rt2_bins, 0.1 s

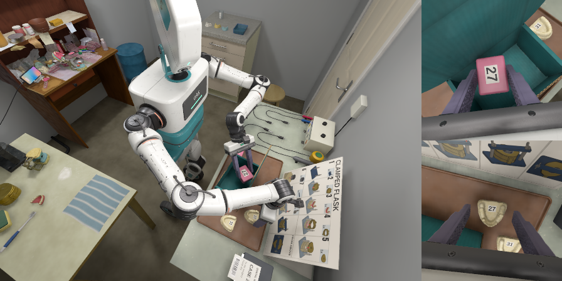R 552 -222 61, -5 -1 -100, 8 -100 1, 82. L 434 -86 112, 43 -33 -84, -61 -79 0, 56. Base. Camera 444 -537 881, -23 56 -79, 91 42 3

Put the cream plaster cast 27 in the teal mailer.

0 127 128 122 128 128 126 91 128 128 117 128 128 128 149 128 128 128
